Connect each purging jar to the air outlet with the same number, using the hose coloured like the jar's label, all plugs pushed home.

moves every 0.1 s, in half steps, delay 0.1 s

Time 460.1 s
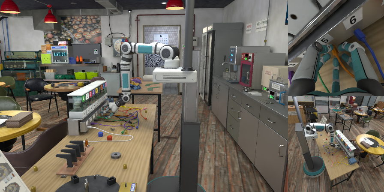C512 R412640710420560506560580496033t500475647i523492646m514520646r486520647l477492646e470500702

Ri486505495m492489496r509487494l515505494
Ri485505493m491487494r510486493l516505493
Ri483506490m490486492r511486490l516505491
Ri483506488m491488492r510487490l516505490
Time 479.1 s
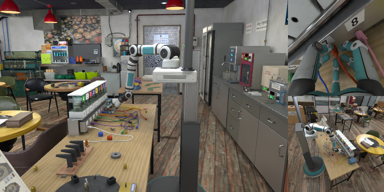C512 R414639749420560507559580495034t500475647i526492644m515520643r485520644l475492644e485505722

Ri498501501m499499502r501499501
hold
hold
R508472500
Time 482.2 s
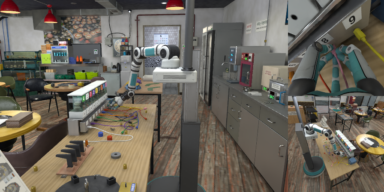C512 R417640769420559507559580494013t500475647i513494643m507507642r493507642l487494644e494510729

R489498497
R484498496501498498500
R479498498
R475498501500500500500
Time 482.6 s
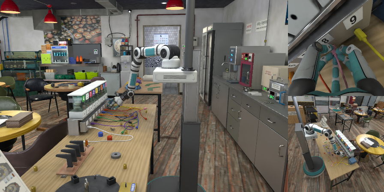C512 R417640768421561507560580495014t500475647i512495643m506507642r493508642l487495644e493510728

R471498502
R467496502
R467496502
R471496500
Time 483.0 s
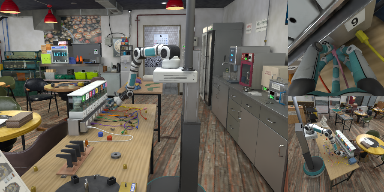C512 R415640769421561507560579494015t500475647i513497642m506509642r493509642l488496643e492511728

hold
R473498500
hold
R475498499
R481498499
R489496499
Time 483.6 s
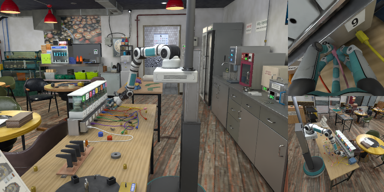C512 R415640769421561507560579494016t500475647i513498642m507510642r494510642l488497642e492511728

R498496499
R503498497
R503496495
R501496496
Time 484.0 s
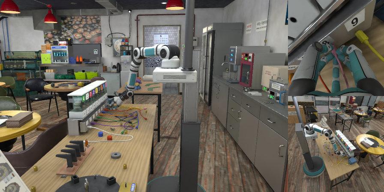C512 R415640769421560507560580495015t500475647i513496643m507509642r493509642l488496643e492510728

hold
hold
Ri509497500m505507500r495508500l491497500
hold
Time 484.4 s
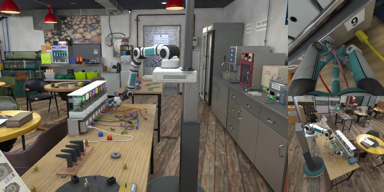C512 R416640769420560507560580495014t500475647i513496643m507508642r493508642l488495643e493510728

Ri509498499m505508500
Ri509497499m505508499r495507499l491498499
Ri506498502m505508502r495507502l494499502
Ri502499504m503505504r497505504l497500503
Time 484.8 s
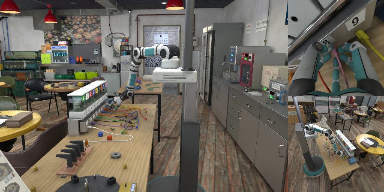C512 R415640768421560507560580495028t500475647i523493641m513517641r488517641l478492642e493510728

Ri498500503m501501504r499502504l500500503
Ri498500503m500499503r500500503l501501502
hold
Rl501500501
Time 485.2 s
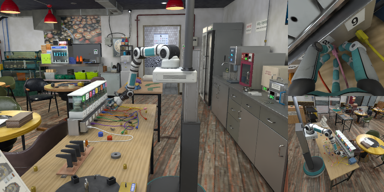C512 R416640768421560507560580495034t500475647i524492645m515520646r485521646l476492646e493510728

hold
hold
R508470498
R514444498
R516438506
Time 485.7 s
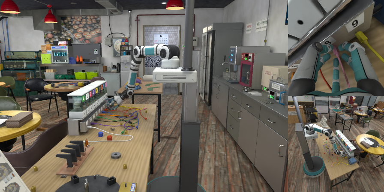C512 R416635769420560507560580495034t500475647i524492647m515520646r485520646l477492646e493508728

R517450516
R516468545
R516486573
R515502577
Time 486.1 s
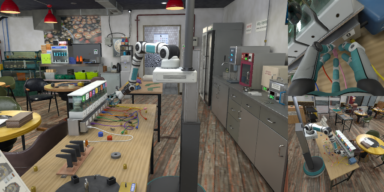C512 R420627778421560507560580495034t500475647i524492647m515520646r485520646l477492646e498501731

R511510565
R501530537
R493546512
R489550499
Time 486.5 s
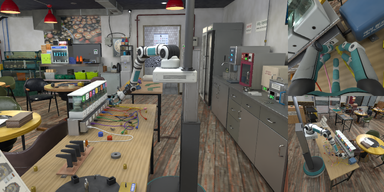C512 R421632788421560506560580495034t500475647i524492647m515520646r485520646l477492646e501509733

R491540498
R495522497
hold
hold
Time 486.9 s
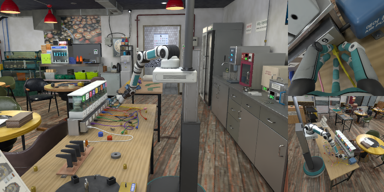C512 R419639788420560506560580495034t500475647i524492647m515520646r485520646l477492646e500519733

hold
R502498499
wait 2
R502498499
hold
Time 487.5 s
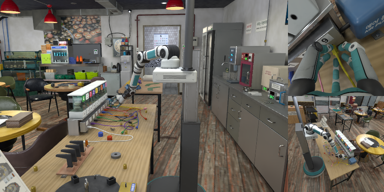C512 R419640788421560507560580495034t500475647i524492647m515520646r485520646l477492646e500519733

hold
hold
Ri491503500m494493500r505492500l509503500
Ri485505494m491488495r509488495l515505494
Ri484505493m490487493r509487494l516505493
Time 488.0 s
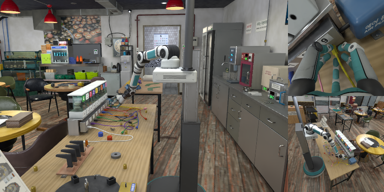C512 R419640788421560507560580495025t500475647i517494646m511515646r489515646l483494646e500519733

Ri483506491m490486491r510486491l516506491
Ri484506489m491488491r509488492l516506490
Ri483506488m490488490r510488490l517506489
Rm490488490
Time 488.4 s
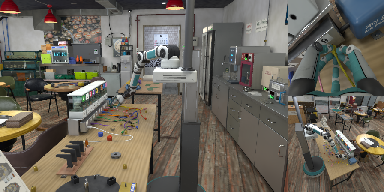C512 R419640788420560507560580495014t500475647i513495644m507508642r493507642l487495644e500519733

Rr510490491
Ri483507488m490490491l517508488
hold
hold
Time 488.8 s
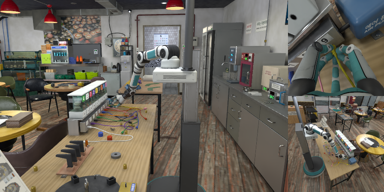C512 R419640788420560507560580495013t500475647i513494644m507507642r493507642l487494644e500519733

R495498497
R489498497
R485498498
R479498500
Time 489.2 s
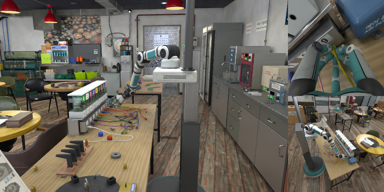C512 R419640788421560507560580494013t500475647i513495643m507507642r494507642l487495643e500520732

R475496501
R473496500
R468498499
R466498498
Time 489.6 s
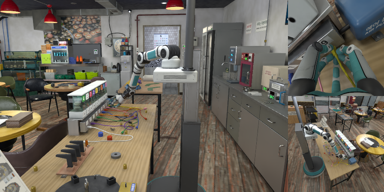C512 R418640789421561507560580494015t500475647i513496643m507509642r495509642l487498642e499521732

R468496499
hold
hold
R483496499
R491496498
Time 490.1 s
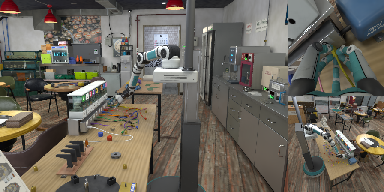C512 R416640788421561507560579494016t500475647i513497642m506509642r494510642l487498643e499521731

R499498498
R505496496
hold
R501496498
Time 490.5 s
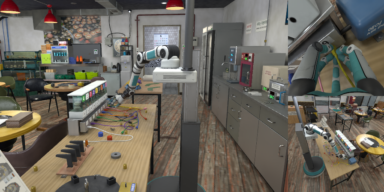C512 R417640788421560507560580494014t500475647i513496643m507508642r494509643l487497643e499520732

hold
R501496498
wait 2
R504496499
R506494498
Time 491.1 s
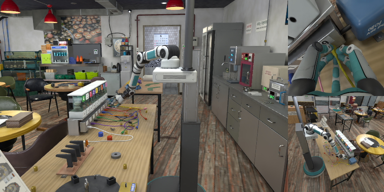C512 R417640788420560507560580495014t500475647i513495643m507508642r494508643l487496643e499520732

hold
hold
Ri499501497m501503498r498503498l501500497
Ri509497500m505508500r495507500l491497500
Rr495508500
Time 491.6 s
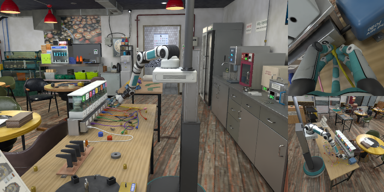C512 R417640788420560507560580495018t500475647i515495642m508510642r492510642l485495643e499520732

Ri509497499m506507499r495508499l491497499
Ri509497501m507509501r493509501l492497501
Ri504499503m504506503r496506503l496499503
Ri501500503m501503504r498502504l500500503
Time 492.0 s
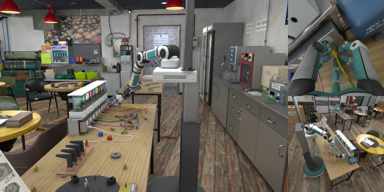C512 R418639788420560507560580495034t500475647i525491643m515520643r485520643l475492644e500520732

Ri498501503m499500503l502500503
Rm499499502r501499502
Rl501500501
hold
hold
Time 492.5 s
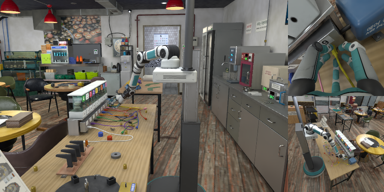C512 R418639788421560507560580495033t500475647i523492646m514520646r486520646l476492647e500520732

hold
hold
R499498498
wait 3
R513468496
R524438495501500496500
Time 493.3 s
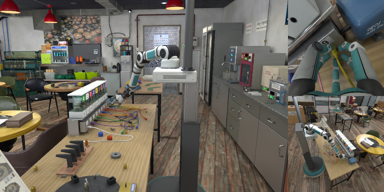C512 R417640788421560507560580495033t500475647i523492646m514520646r486520646l476492647e499520732

R532424496499500490500
R540424494498500486500
R552426493499498484500
R564432491499498484500
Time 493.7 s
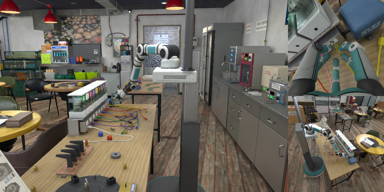C512 R425623788425566507566575494033t500475647i523492646m514520646r486520646l476492647e502495733

R570438491497500484500
R569442492498500486500
R558450493
R548462494
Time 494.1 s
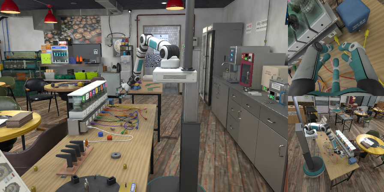C512 R438612786432573506573568494033t500475647i523492646m514520646r486520646l476492647e507481732

R530478495
hold
hold
hold
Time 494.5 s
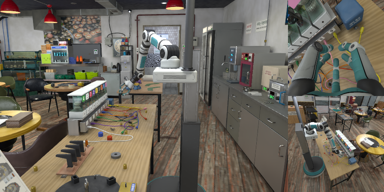C512 R445607786433574506574567494033t500475647i523492646m514520646r486520646l476492647e511476731

Rt500508501i498501492m499499492r501498492l502501491
Rt500522501i500500469m500501469r500500469l500500468
Rt500521500i502500467m501501467r499501467l498500466
Ri506498473m503505473r496505473l494498474
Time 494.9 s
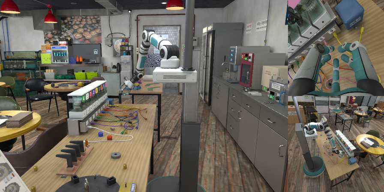C512 R445607786433574506574567494019t500488650i519493628m512517628r488516628l481494627e511476731

Rt500507498i504499491r497504491l496499491
Rt500504499i504499497m502503495r498503497l496499497
Rt500502500i502500498r499502498l498499497
Rt500501499r499501497
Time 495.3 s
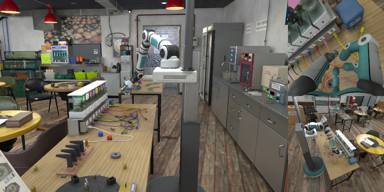C512 R445607786433574506574567494020t500499647i525492611m515522609r485521611l475492610e511476731

Rt500501499
Rt500490503i492502503l508503503
Rt500483505i492502503l508503503
Rt500483505i492502502l508503503
